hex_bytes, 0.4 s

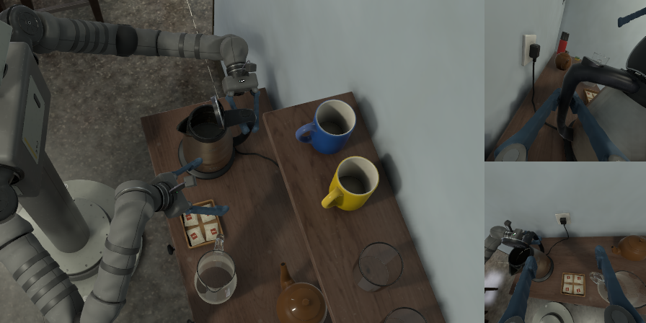R -6 1539 565, 65 65 40, 48 5 -88, 124. L 110 1757 831, 22 21 -95, -96 -13 -26, 12. Camera 1903, 5 92 38, 100 -5 0

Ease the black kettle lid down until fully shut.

9213AD9DC70B5E78D3001800800801800800800FFF
